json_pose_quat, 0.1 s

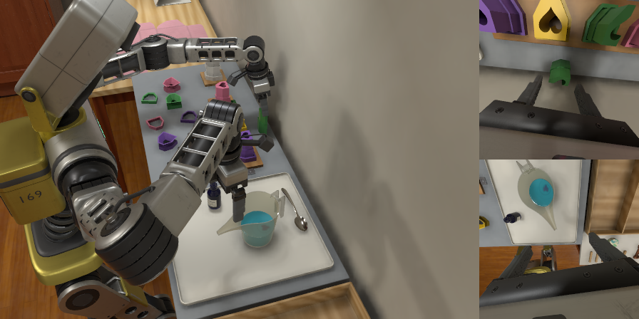R 294 -276 1122, 0 0 -100, 0 -100 0, 110. L 628 134 969, 16 -6 -99, 33 95 0, 63. Base. Camera 45 -815 1806, 33 63 -70, 89 -46 1
{"right": {"position": [0.294, -0.276, 1.122], "rotation": [0.000, -1.000, 0.000, 0.000], "gripper": 0.110}, "left": {"position": [0.628, 0.134, 0.969], "rotation": [0.085, 0.164, 0.983, -0.015], "gripper": 0.063}, "base": [0.000, 0.000, 0.000]}

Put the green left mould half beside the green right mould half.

{"right": {"position": [0.295, -0.276, 1.122]}, "left": {"position": [0.628, 0.134, 0.945], "rotation": [0.090, 0.164, 0.982, -0.013]}}
